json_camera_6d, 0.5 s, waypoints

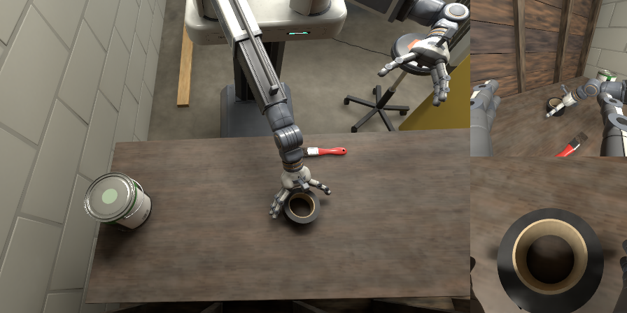R 213 160 859, 26 86 44, -93 34 -11, 126, tips 0 -98 129, 12 96 133, -12 97 133. L 450 -183 678, -58 79 -22, -81 -53 25, 126, tips 0 75 145, 12 -74 147, -12 -74 147. Camera 885, -5 -42 -91
{"right": {"position": [0.213, 0.160, 0.859], "rotation": [0.246, 0.379, -0.892, -0.935, 0.336, -0.115], "gripper": 0.126, "thumb": [0.000, -0.098, 0.129], "index": [0.012, 0.096, 0.133], "middle": [-0.012, 0.097, 0.133]}, "left": {"position": [0.450, -0.183, 0.678], "rotation": [-0.079, -0.323, -0.943, -0.814, -0.526, 0.248], "gripper": 0.126, "thumb": [0.000, 0.075, 0.145], "index": [0.012, -0.074, 0.147], "middle": [-0.012, -0.074, 0.147]}}

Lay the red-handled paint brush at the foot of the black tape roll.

{"right": {"position": [0.201, 0.136, 0.841], "rotation": [0.247, 0.379, -0.892, -0.934, 0.338, -0.115], "gripper": 0.126, "thumb": [0.000, -0.097, 0.131], "index": [0.012, 0.094, 0.134], "middle": [-0.012, 0.094, 0.133]}, "left": {"position": [0.443, -0.175, 0.690], "rotation": [-0.128, -0.319, -0.939, -0.781, -0.551, 0.294], "gripper": 0.107, "thumb": [0.000, 0.062, 0.146], "index": [0.012, -0.061, 0.147], "middle": [-0.012, -0.061, 0.147]}}
